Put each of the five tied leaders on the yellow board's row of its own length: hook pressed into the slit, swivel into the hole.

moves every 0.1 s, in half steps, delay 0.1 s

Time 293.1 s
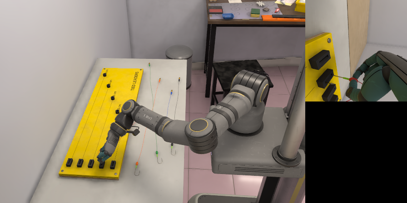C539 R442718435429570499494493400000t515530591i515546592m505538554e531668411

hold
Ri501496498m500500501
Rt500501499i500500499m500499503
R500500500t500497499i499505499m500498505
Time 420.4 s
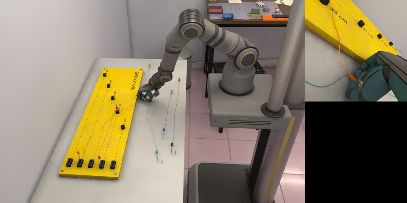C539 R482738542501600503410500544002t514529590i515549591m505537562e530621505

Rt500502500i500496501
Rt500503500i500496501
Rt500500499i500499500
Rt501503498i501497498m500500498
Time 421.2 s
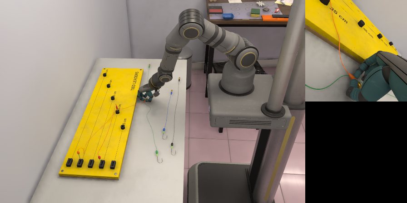C539 R482738542501600503410500544000t515531590i516546590m505537560e530621505

R501490501i500497499m500500497
R501480501
R500468500
R500462500m500500498
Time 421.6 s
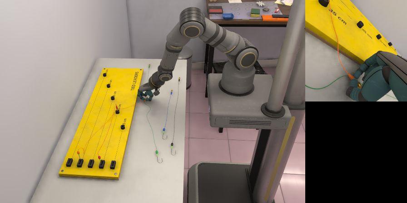C539 R482736542502600503410500544000t515531590i516546591m505537557e531620505

R500470500
hold
hold
hold
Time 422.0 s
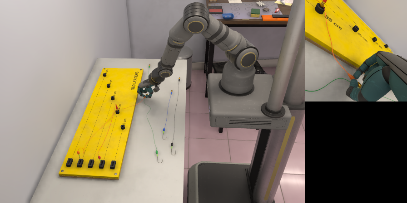C539 R482731542502600503410500544000t515531590i516546591m506537555e534616505

hold
R499496501
R499490501500502500500
R500482503
R501472501499502501500
R500460508494504503500
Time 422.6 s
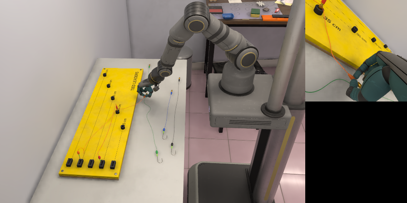C539 R482730542502600503410500544000t515531590i516546591m506537555e535615505

R498448517489510509500
R495422534480518515500
R491398547471526522500
R479384563465530525500
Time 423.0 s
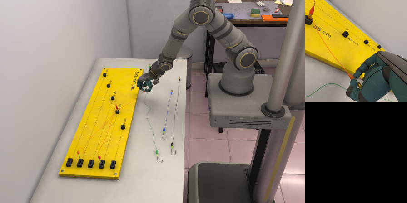C539 R482722544497600498413499549000t515531590i516546591m506537555e541609511

R462388574462532528500
R434406583467532526500
R407428585469530523500
R385454570475524520500
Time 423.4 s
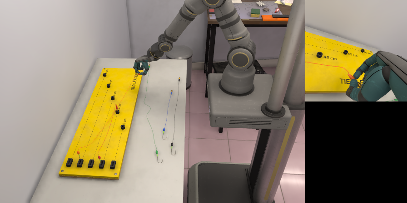C539 R475703554481596479423498564000t515531590i516546591m506537555e554601528

R378476552479518516500
R393490530486512512500
R420500517492508509500
R452502507
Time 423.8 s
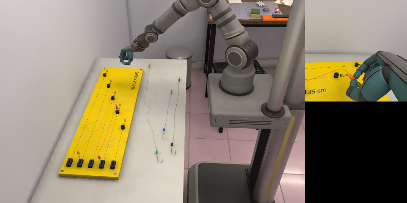C539 R456697564469590470432500573000t515531590i516546591m506537555e550608541

hold
hold
hold
hold
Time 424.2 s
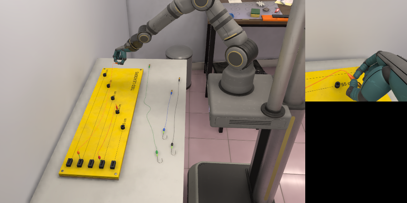C539 R450697565466589470433500574000t515531590i516546591m506537555e546612542

hold
R490512502490500510500
R479524502481500520500
R463544504465498536500
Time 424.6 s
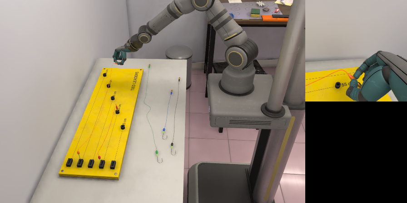C539 R449698564465588469433500574000t515531590i516546591m506537555e546612543

R451554505454498550500
R442560505446500559500
R439558508445502563500e536714629
R445558511447504560500e536734590
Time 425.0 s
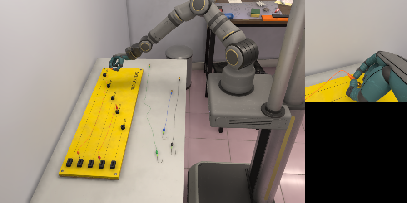C539 R441706563447568450432501573000t515531590i516546591m506537555e548629562

R456564514453504555500
R473568510464504540500e504666504
R489566509478502526500e488598483
R497552500
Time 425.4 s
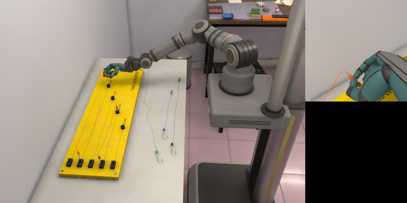C539 R432715565430533436433500574000t515531590i516546591m506537555e552666573

R499538499
R499526499
R500518500
R500514500
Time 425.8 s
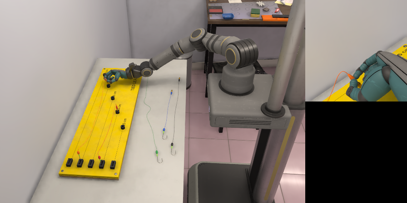C539 R432723565429526435432500574000t515531590i516546591m506537555e549672570

R500512500
R501512501
R503510503
R506508506
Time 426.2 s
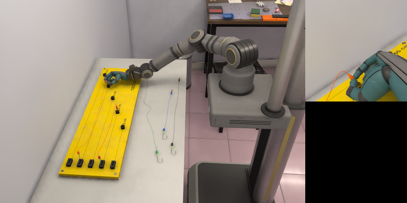C539 R432725565429526435433500574000t515531590i516546591m506537555e549673569

R506508506
hold
R503506503499500499500
hold
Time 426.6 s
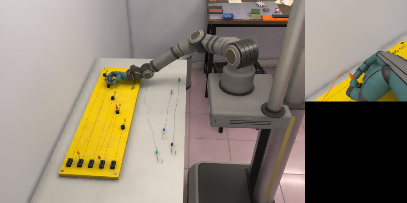C539 R433725565429526435433499574000t515531590i516546591m506537555e549673570

hold
hold
hold
R500500500500500500500
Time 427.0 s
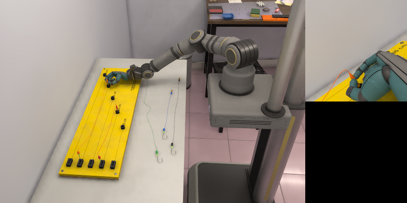C539 R433725566429526435433500574000t515531590i516546591m506537555e549673570

hold
hold
hold
hold
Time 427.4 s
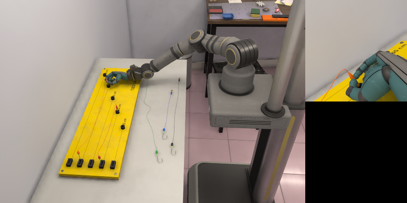C539 R433725566429526435433500574000t515531590i516546591m506537555e549673570

Rt500503499m500500499
R500502500t500501500i500499500
R503506500t500499500i500501500m500500501
Rm500500501
Rt500498500i500502500
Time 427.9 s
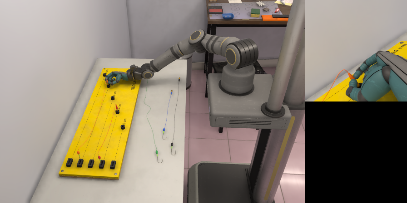C539 R433726566429525435433500574000t515531590i516546592m506537554e549673570

R500502500t500497500i500503500
Rt500495500i499506500m500500501
Ri499506500m500500504
Rm500500505
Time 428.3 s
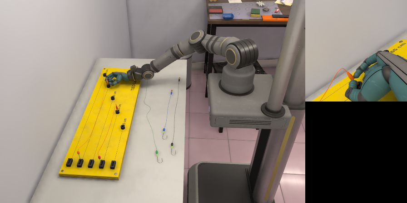C539 R433726566429526435433500574003t515528590i515550591m506537555e549673570

Rm500500505
hold
Rm500500502
R500498500501500499500
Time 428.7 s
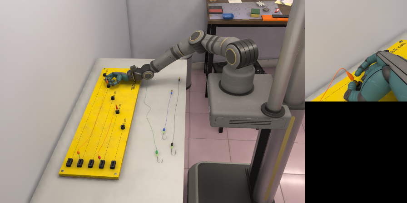C539 R433726566429526435433500574008t515525590i515554591m506537561e549673570

R499496501511502488500
R499492501522502474500
R499490499533500463500e493432507
R500490494540498453500e457382484
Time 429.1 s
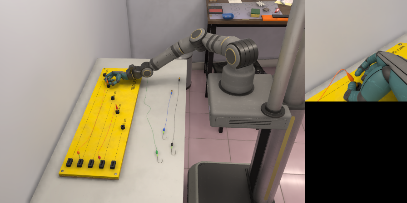C539 R433726566430536438433500575008t515525590i515554591m506537562e550671570

R503492494546498447500e424344446
R501490499551500441500e405338403
R500484506555502440500e400358365
R496478507558502439500
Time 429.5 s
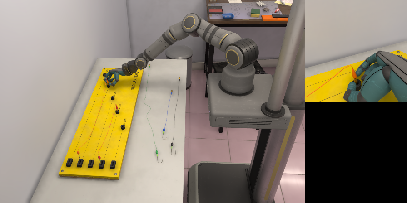C539 R434727565449571451432501573008t515525590i515554591m506537562e540650564

R493474507554502444500
R492476503549502450500
R493482502536502463500
hold
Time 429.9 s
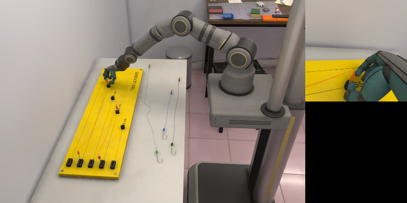C539 R434725567475594476433501574008t515525590i515554591m506537562e527636541

hold
hold
hold
R499498499503500500500
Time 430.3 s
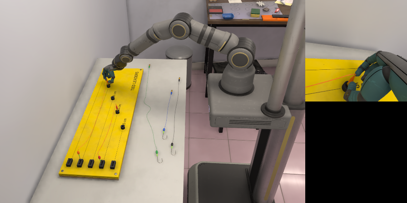C539 R434724567481597482433501574008t515525590i515554591m506537562e524637535

R496496499
hold
hold
hold
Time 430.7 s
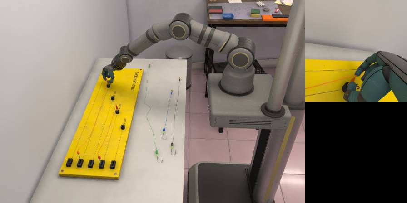C539 R434724567481597483433500574008t515525590i515554591m506537562e524637534

Rt499502500i500497500
Rt500505500i501495500
hold
Rt500503500i501495500
Ri500495500
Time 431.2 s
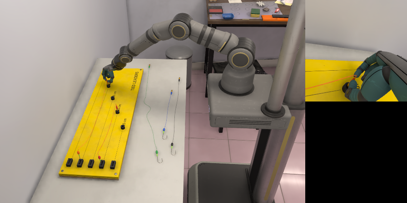C539 R433724567481597483433500574002t515529590i516549592m506537562e524637534

Rt499502500i500495500
Rt500503500i501495500
Rt500499500i500499500
Rt501505497i501494496m500500499
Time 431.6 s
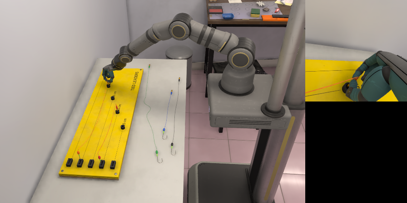C539 R433724567481597483433500574000t514530591i516545593m506537562e524637534

Rt502512493i502489492m500500497
Rt502516490i503486489
R501504501t502515491i503487490m500500497
R501510501t501511494i502490493m500500497
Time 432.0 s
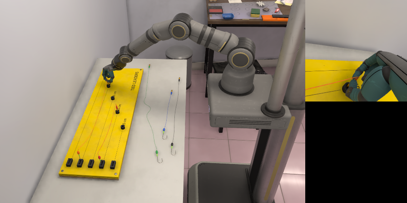C539 R434724567481597483433500574000t515530590i516545592m506537559e524637534

R501516501t501509496i501492495
R500520500t501510495i502491494m500500497
R500522500t501512494i502489493
R501524499t502513493i503487492m500500498
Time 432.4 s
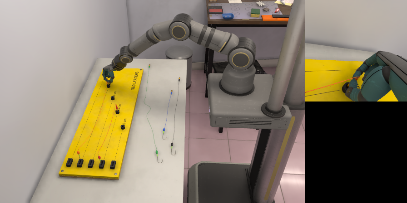C539 R433724567480597483433499574000t515530590i516545591m506537556e524637534

Rt502515493i503486492m500500498
R501522499500500497500t502516492i503485491
Rt502517491i504484489m500501498
hold
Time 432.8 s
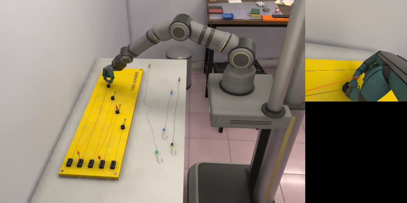C539 R433725567480597484433499574000t515530590i516545591m506537554e523638534

hold
hold
hold
hold
